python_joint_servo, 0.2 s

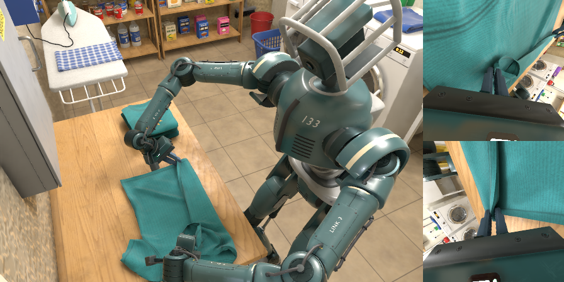R joints 83 46 -111 78 -68 97 -60, 382 -306 29, -64 2 -77, 77 -1 -64, 10. L joints 73 26 -95 66 -55 70 -9, 473 48 21, -36 -57 -74, -46 -58 67, 6. Torso joints 382. Base. Camera 622 536 928, -31 -67 -68, -91 42 0
right.servo_j([1.454, 0.797, -1.941, 1.355, -1.188, 1.702, -1.048])
right.gripper.move(0.010)
left.servo_j([1.271, 0.445, -1.665, 1.154, -0.958, 1.221, -0.157])
left.gripper.move(0.006)
torso.move(0.382)
base.move(0.000, 0.000, 0.000)

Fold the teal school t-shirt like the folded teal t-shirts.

right.servo_j([1.454, 0.797, -1.941, 1.354, -1.187, 1.702, -1.048])
left.servo_j([1.269, 0.444, -1.665, 1.151, -0.958, 1.220, -0.159])
left.gripper.move(0.010)
